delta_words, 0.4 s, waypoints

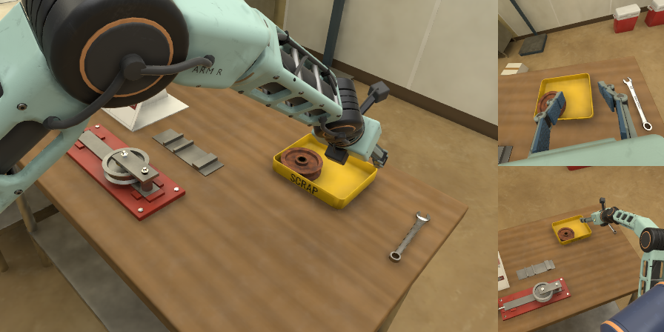R 248 478 648, 40 69 60, 83 1 -56, 80. Base. Camera 619, 4 63 77, 100 -6 0

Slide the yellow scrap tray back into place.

R left 35 up 38 near 26 ccw 5
